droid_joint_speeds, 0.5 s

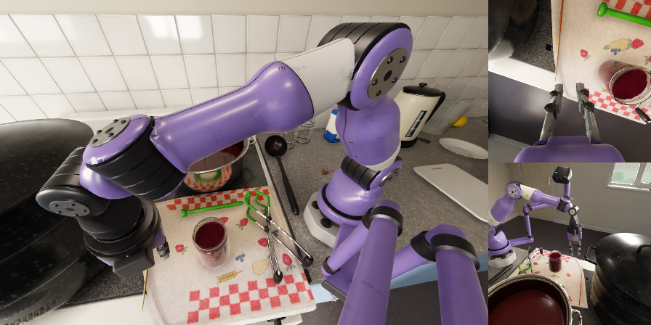R joints -61 35 76 16 62 -110, 237 342 1030, 16 3 -99, -40 -91 -10, 22. Camera 51 332 1330, 46 -61 -65, -80 -60 0

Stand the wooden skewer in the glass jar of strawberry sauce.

[0.11, 0.75, -0.87, -0.02, 0.26, 0.25, 0.73]
